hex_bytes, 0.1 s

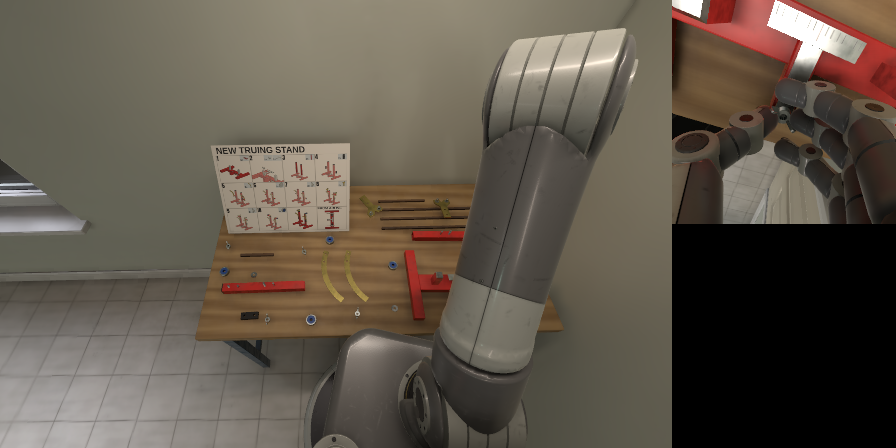R 381 790 272, 0 100 0, 95 0 32, 10, tips 0 -18 176, 30 1 172, 0 15 178, -30 2 172. Base. Camera 859, 0 83 55, 100 0 0

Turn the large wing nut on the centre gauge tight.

8078017FE7EC7F7A7AFFF800800800800800800800800800800800800800800800
